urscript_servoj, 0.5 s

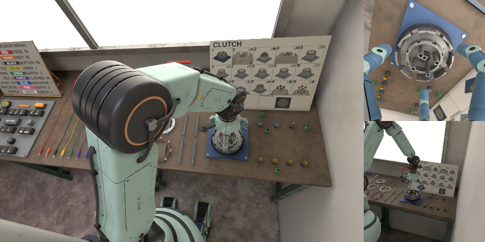R joints 30 17 118 8 36 -33, 343 -212 95, 1 -1 -100, 100 -5 1, 117, tips 0 -67 147, 58 33 147, -57 33 147. Torso joints 236. Base. Camera 21 -212 810, 45 23 -87, 15 -97 -18
servoj([0.5292, 0.2948, 2.0647, 0.1357, 0.6310, -0.5777])
rq_move(45)
set_thumb([0.000, -0.067, 0.147])
set_index([0.058, 0.033, 0.147])
set_middle([-0.057, 0.033, 0.147])
set_torso([0.236])
set_base([0.000, 0.000, 0.0000])

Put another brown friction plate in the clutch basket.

servoj([0.3270, 0.1452, 2.2427, 0.0910, 0.5934, -0.3524])
rq_move(41)
set_thumb([0.000, -0.068, 0.147])
set_index([0.059, 0.034, 0.147])
set_middle([-0.058, 0.034, 0.147])
